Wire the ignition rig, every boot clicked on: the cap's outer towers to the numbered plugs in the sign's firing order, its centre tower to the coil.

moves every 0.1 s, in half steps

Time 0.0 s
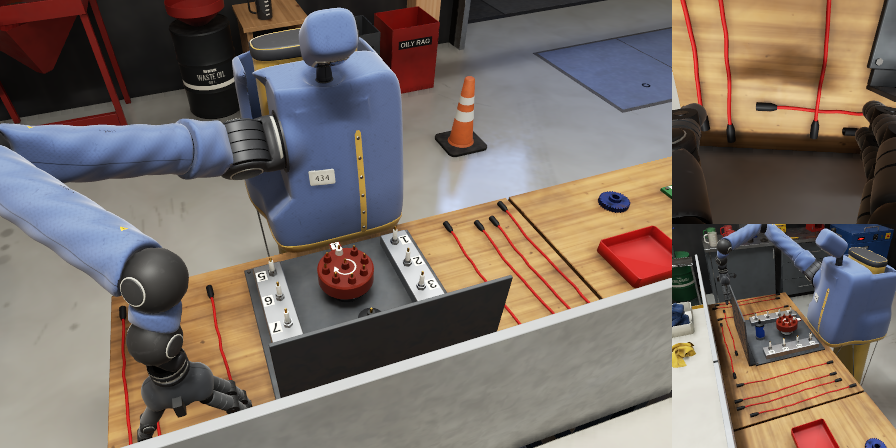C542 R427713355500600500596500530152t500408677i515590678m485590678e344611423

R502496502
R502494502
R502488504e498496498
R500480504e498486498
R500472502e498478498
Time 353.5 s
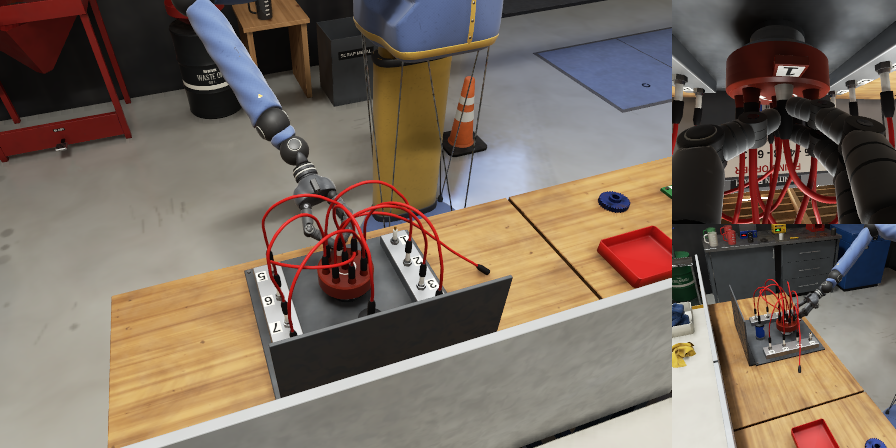C542 R488715474539550422591493541005t500486675i515511677m485515678e398607608

hold
hold
Rt500518492i500486494m500485494
R502490502t500500499i500499500m500499500
Rt500499500i500501500m500501500
Rt500498500i500502500m500502500
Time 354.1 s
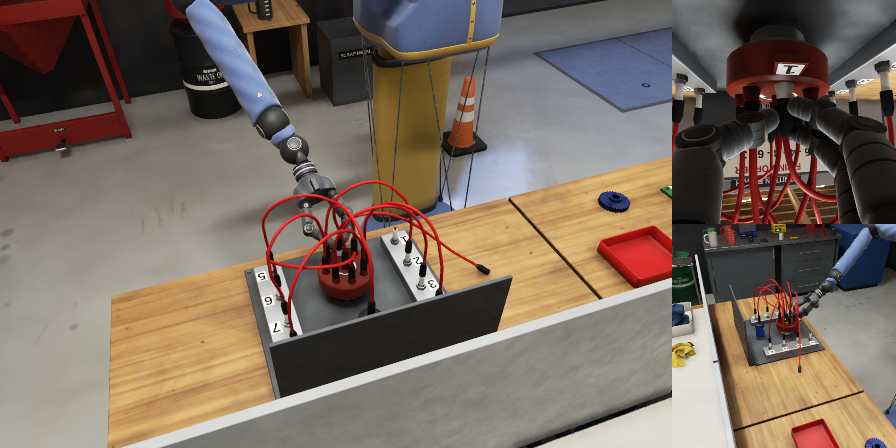C542 R488715474539550422591493541009t500484676i515513678m485517679e398607609

Rt500497499i500503499m500503499
Rt500491500i500510499m500508499
Rt500490501i500513500m500508500
Rt500493501i500510501
Rt500494502i500504501
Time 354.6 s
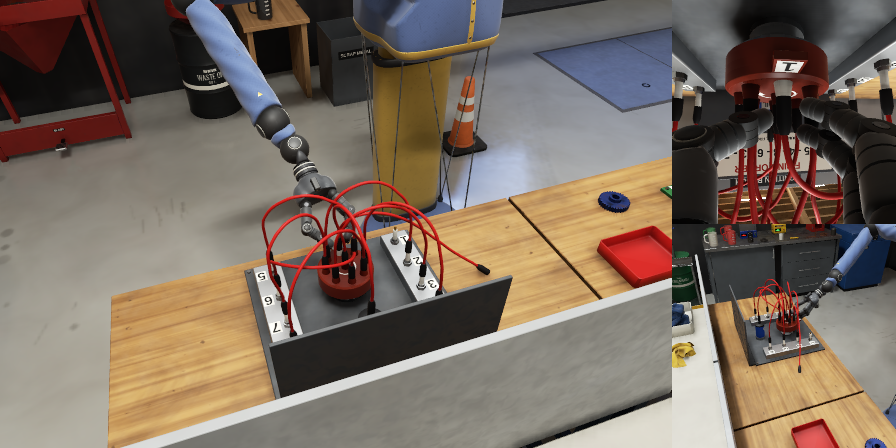C542 R489714474539549422591493541025t500477675i515525678m485525678e397607609

Rt500493502
R498496502
Rt500492502
R496492506t500492503
R492488514t500491503
R487482524
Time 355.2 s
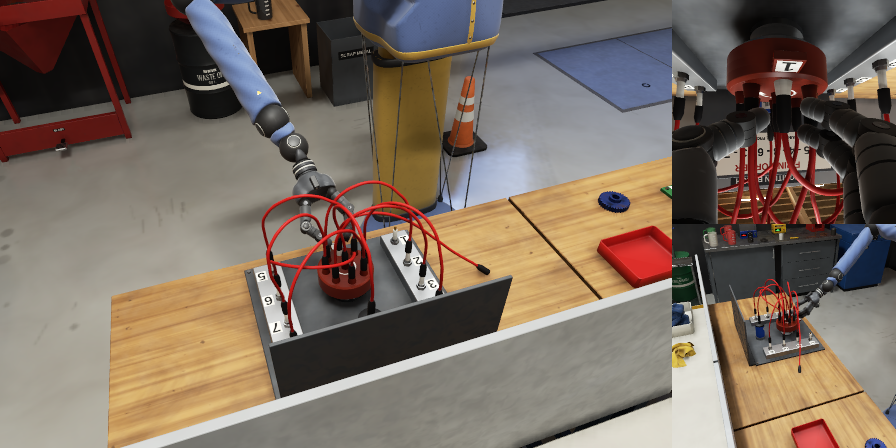C542 R488713475539549422591493541030t500473677i515525678m485525678e397606611

R483474537t500494501
R484464549500504502500t500501499
R484458557500510502500t500504499
R494452560502520500500t500505499
R504446562502532502500
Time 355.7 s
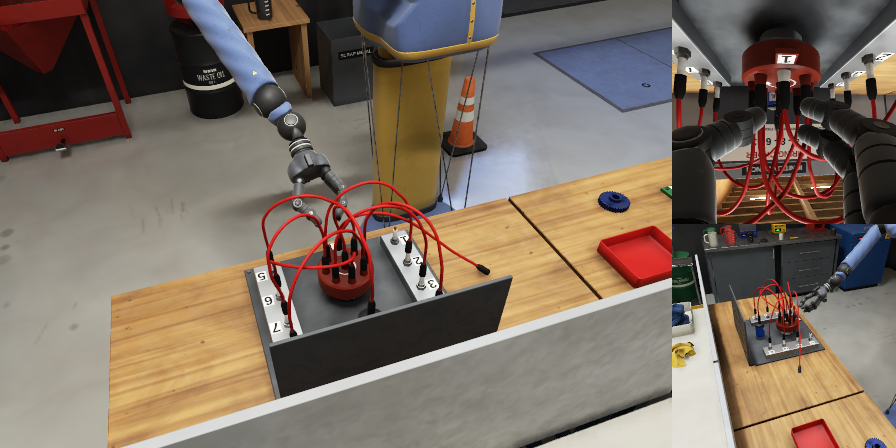C542 R483704488532550420594493533032t500471677i515525678m485526678e391605627

R518448555504542504500
R534456545508548502500
R539466533510546502500
R535480519510534502500
R528490509510524500500
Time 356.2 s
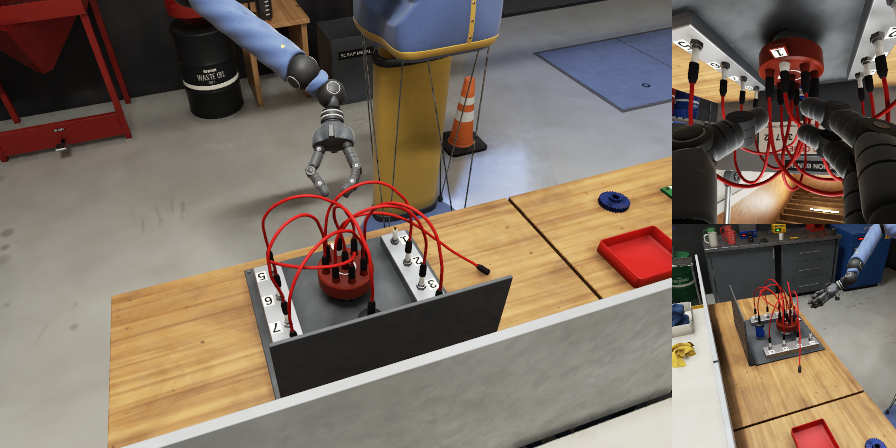C542 R489695498500556417600494495030t500473677i515525678m485526678e393604620

R524494505510520500500
R524494505508518500500
R526496505510518500500
R526494503510518500500
R524496501510518500500e557484394
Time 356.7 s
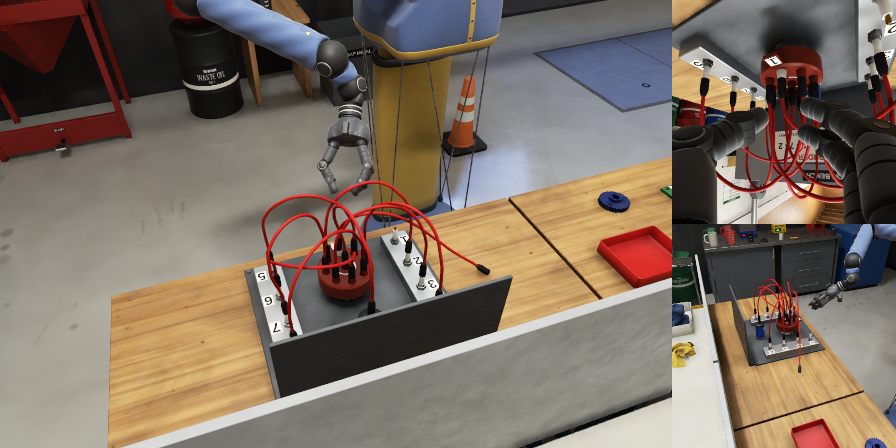C542 R496694500488562423598493479030t500473677i515525678m485526678e402603599

R522500499510516500500e555484402
R522500497510514500500e555484414
R522500497510514500500
R522500499510514500500
R524502499510514500500
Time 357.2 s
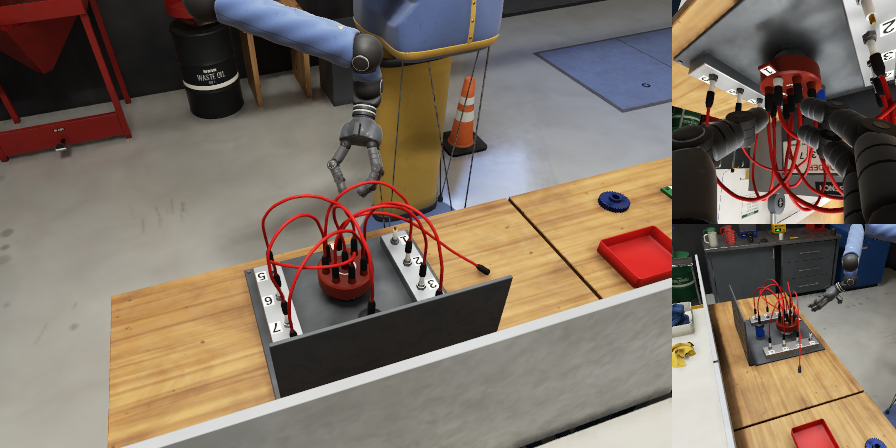C542 R500694499482568429595493469030t500473677i515525678m485526678e416599577

R528504499510514500500
R528504499510514498500e556464436
R528502499510516498500e566440434
R538500497514522496500e586426425
R550506496520528491500e594430427
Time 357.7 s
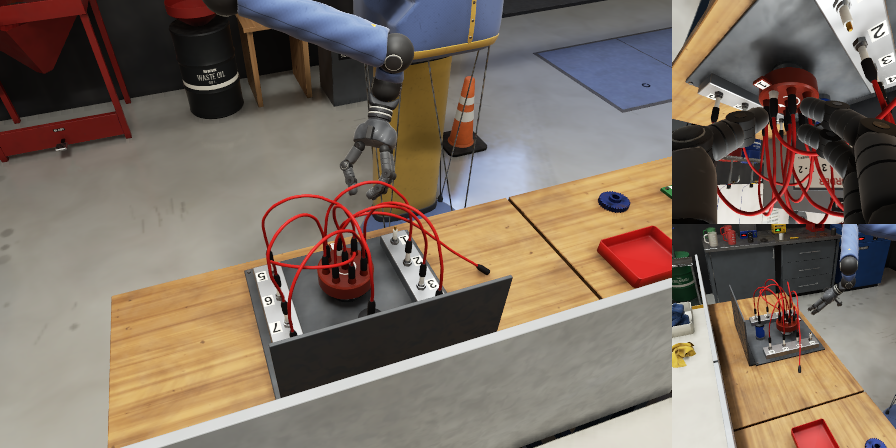C542 R507696498475574438590493456030t500473677i515525678m485526678e434587558

R554506494522530491500e588448437
R566508494524536485500e588460443
R584514493527546479500e600452443
R598516491531554473500e598446451
R606516488529556467500e575476464
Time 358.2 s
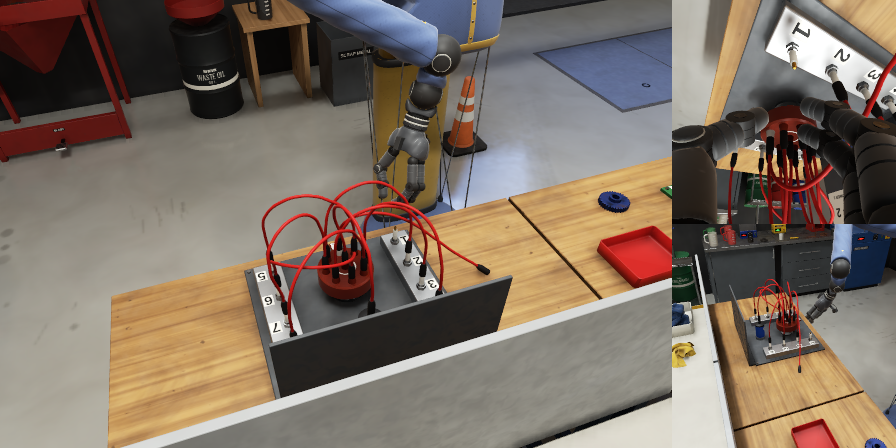C542 R528701496471591470563495423030t500473677i515525678m485526678e462572541

R606518486525554465500e541514475
R602522487521552465500e525536479
R599524479515548471500e535544475
R601528471509540482500e561544466
R603534463504530494500e593534459
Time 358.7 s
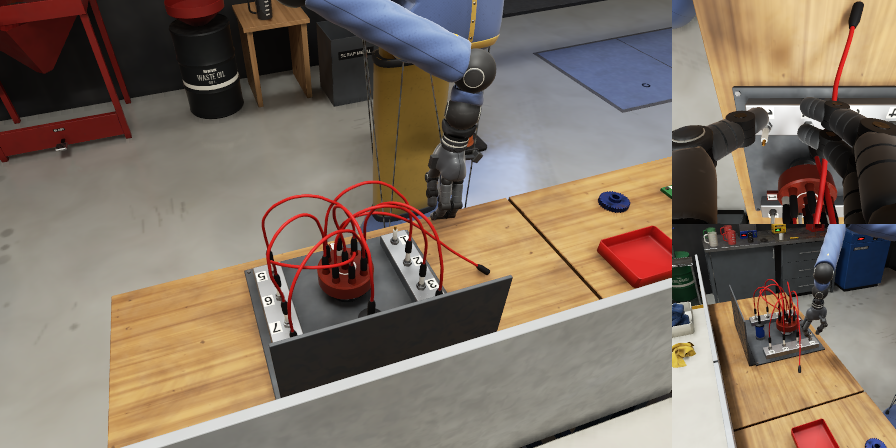C542 R556708491488599496520499402030t500473677i515525678m485526678e477578533

R601536457500520506500
R594534453498512514500
R586536453497508518500
R579536455497506520500
R567542462497504518500
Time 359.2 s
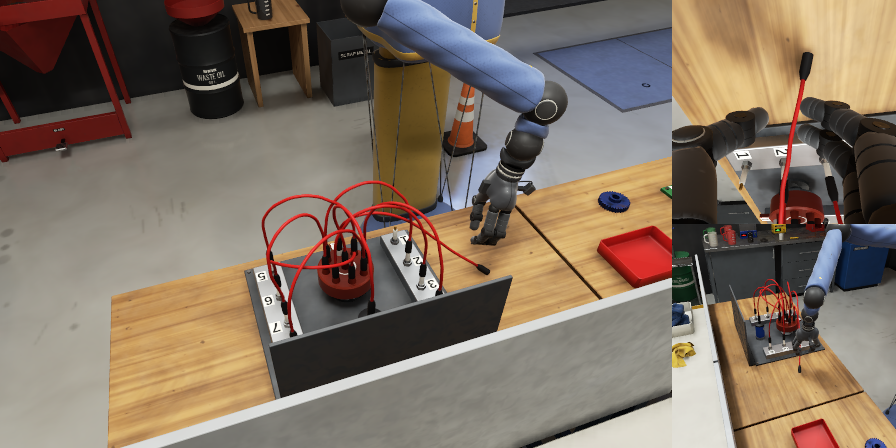C542 R581718478475597499507501400030t500473677i515525678m485526678e516586523

R553546468497504516500e632532494
R531544477496502512500e608518500
R516534485496500506500e566516502
R502526496e530520501
R496514498498500500500
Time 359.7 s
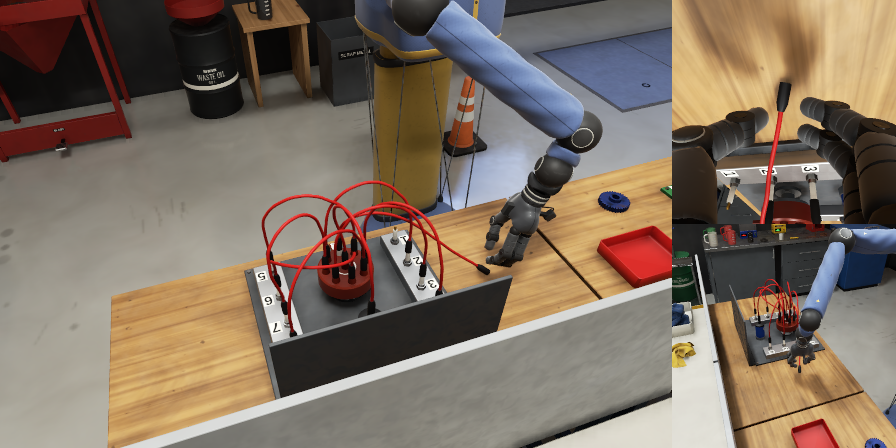C542 R589729472467594499505501400030t500473677i515525678m485526678e539591523

hold
R500498502
hold
hold
hold
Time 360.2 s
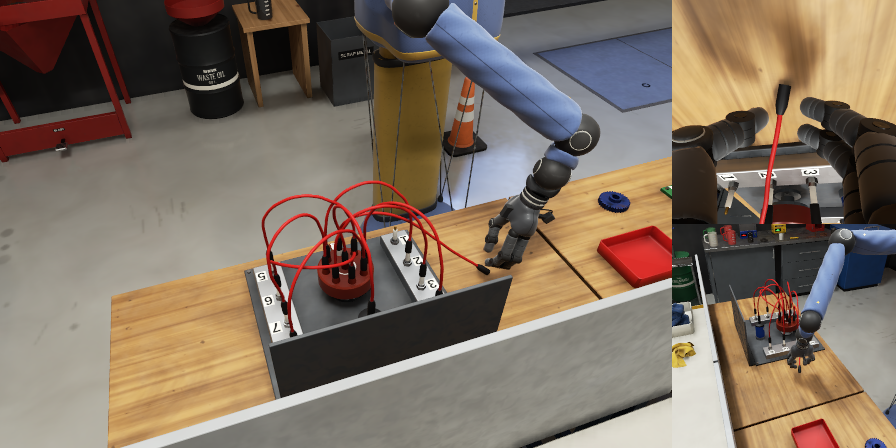C542 R589731472467594499505500400030t500473677i515525678m485526678e539592523

hold
hold
R498496502
hold
hold
hold
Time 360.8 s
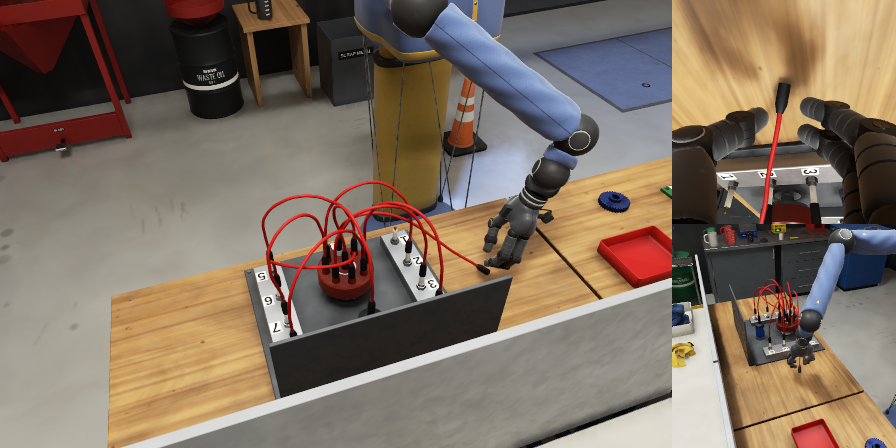C542 R588730472467594499505500400030t500473677i515525678m485526678e538592523

R500506504
R500516506500500502500
R496530506
R494540506498500502500
R492540506498500502500
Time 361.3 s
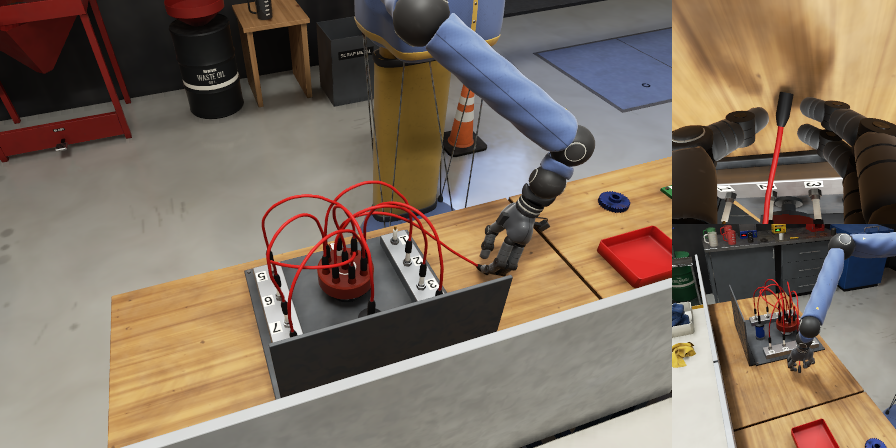C542 R587738473465594498505500400030t500473677i515525678m485526678e540597522

R494532504
R494522502
R496510502
R498502504
hold
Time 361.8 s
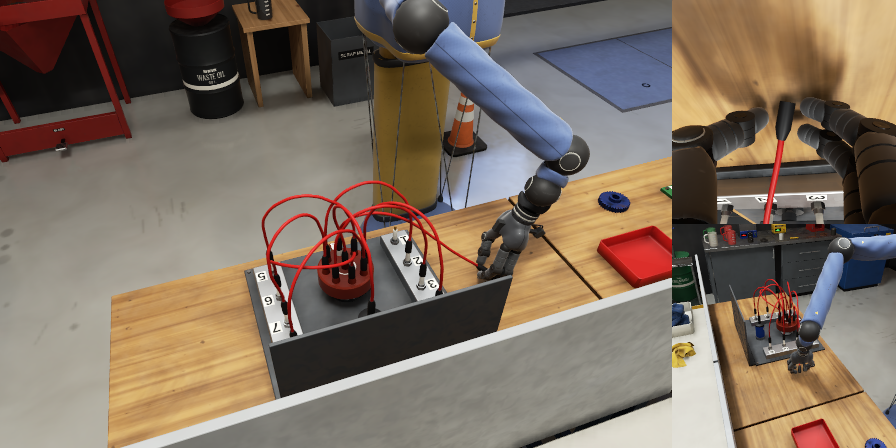C542 R586743473465594498505500400030t500473677i515525678m485526678e540601522

R502498502
R502498502
hold
hold
Rt500506500i500496500m500495500
R498496502
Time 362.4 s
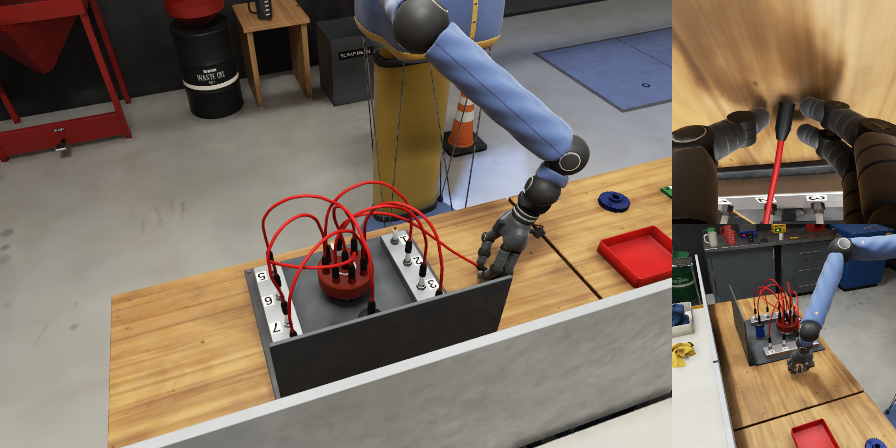C542 R586743473465594498505500400028t500474677i515525678m485525678e540601522

Rt500506500i500496500m500495500
Rt500506500i500496500m500495500
Rt500506500i500496500m500495500
Rt500506500i500496500m500495500
Rt500503500i500499500m500495500
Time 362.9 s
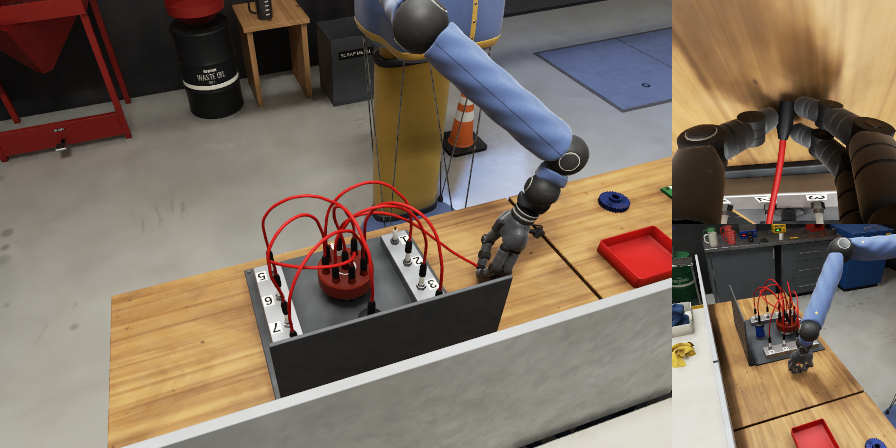C542 R586743472465594498505500400012t500483677i515519678m485517678e540601522

Rm500499500
R502492504t500514493i500489496m500490495
R502486504500498502500t500528485i500479491m500480490
R498478504500490500500t500536478i500472487m500471486
R492468504500480498500t500534480m500471486e486470498
